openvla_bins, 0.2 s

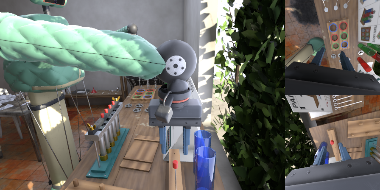R 78 129 413, 7 94 33, -98 1 17, 40. L -68 -340 1440, 8 94 32, 85 11 -52, 50. Camera 510, -7 -94 -32

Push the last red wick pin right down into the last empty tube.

130 131 127 128 128 128 93 128 128 128 128 128 128 117
